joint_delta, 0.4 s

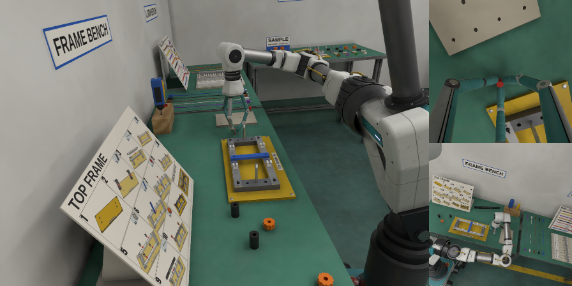R joints 120 84 -86 107 -85 104 69, 491 -417 17, 0 0 -100, -71 71 0, 10, tips 0 -12 199, 8 5 199, -11 7 199. Torso joints 131. Base. Camera 447 649 510, 11 -88 -46, -99 -8 -7

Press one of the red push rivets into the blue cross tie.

R507494510494506517501490t500504499i494496498m506496498 B500500500
